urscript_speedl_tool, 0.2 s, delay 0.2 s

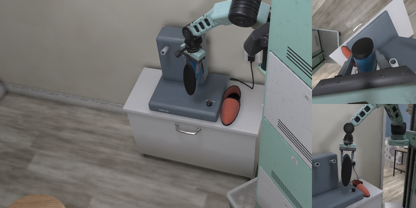R -18 1346 1409, -9 99 4, -71 -10 70, 60. Camera 1686, -11 74 66, 99 14 0

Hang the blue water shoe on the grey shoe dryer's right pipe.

speedl(in_tool([-0.006, 0.095, 0.006, 0.16, 0.04, -0.64]), a=5)
rq_move(121)
